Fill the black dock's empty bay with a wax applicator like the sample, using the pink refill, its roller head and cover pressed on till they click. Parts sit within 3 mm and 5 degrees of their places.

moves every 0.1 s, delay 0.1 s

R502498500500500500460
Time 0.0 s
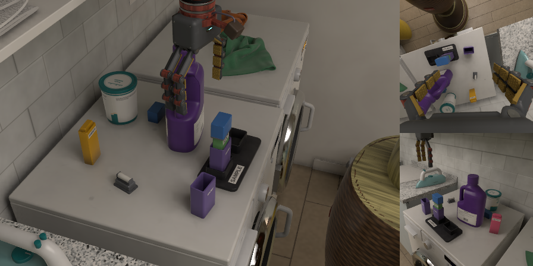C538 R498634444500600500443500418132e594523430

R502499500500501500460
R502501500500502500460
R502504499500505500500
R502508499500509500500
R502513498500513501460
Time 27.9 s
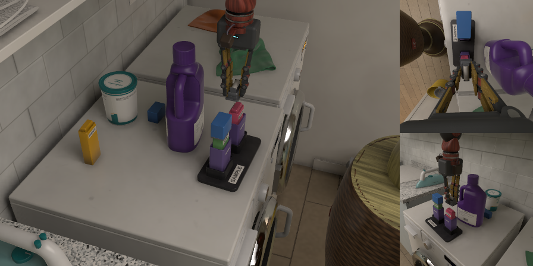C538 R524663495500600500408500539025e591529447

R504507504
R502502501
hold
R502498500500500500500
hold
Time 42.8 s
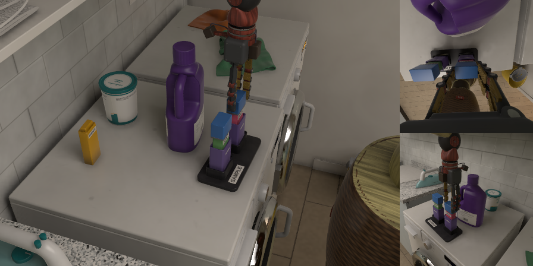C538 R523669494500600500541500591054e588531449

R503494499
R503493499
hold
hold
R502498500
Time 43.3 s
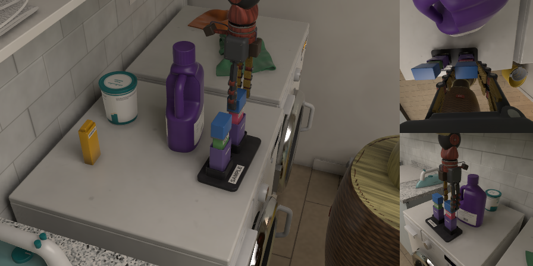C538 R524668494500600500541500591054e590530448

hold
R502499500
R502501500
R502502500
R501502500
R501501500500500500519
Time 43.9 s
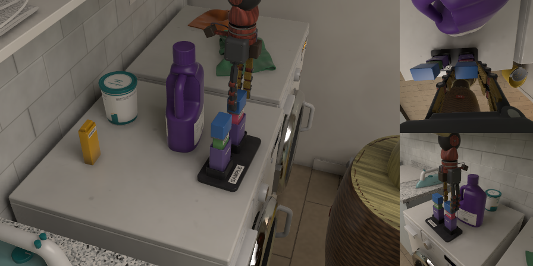C538 R524669494500600500541500591054e589531449

hold
hold
hold
hold
hold
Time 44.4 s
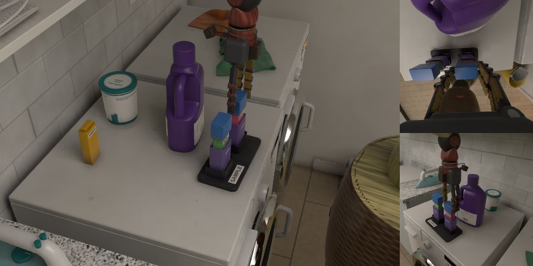C538 R524670494500600500541500591070e589531449

hold
hold
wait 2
R502495500500500500506
R502489500
R502478500
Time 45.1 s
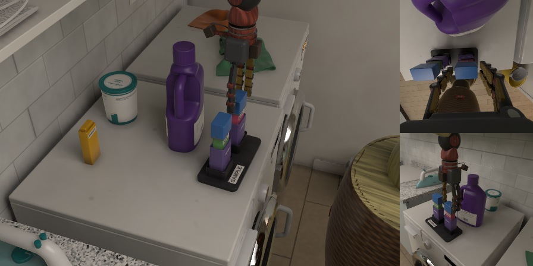C538 R524668494500600500541500591074e590530448

R503469499
R507462496
R512460493
R516468490
R518479489
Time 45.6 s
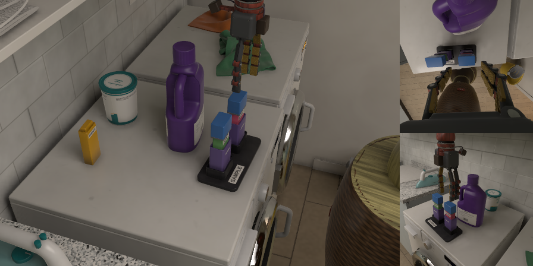C538 R528650491499600500541500591080e602524440

R514489492
R509495495
hold
hold
hold
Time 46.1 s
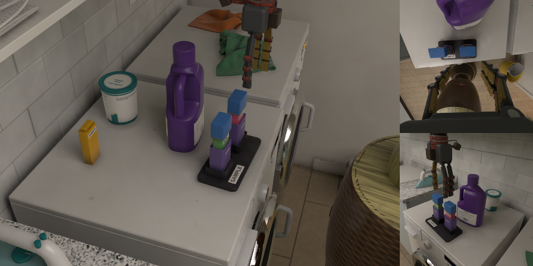C538 R532647488500600500541500591080e606523437

R502498500
hold
hold
hold
hold
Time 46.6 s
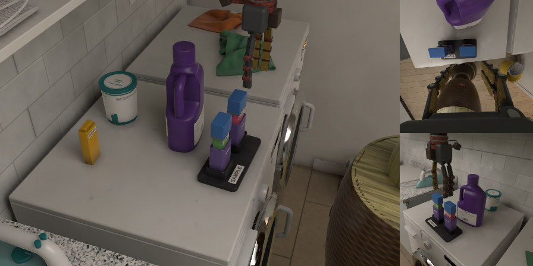C538 R532647488500600500541500591079e606523437

hold
hold
hold
hold
hold
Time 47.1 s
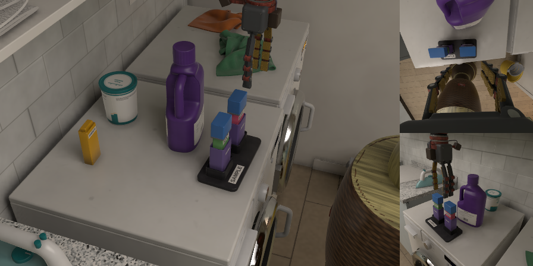C538 R532647488500600500541500591080e606523437

done
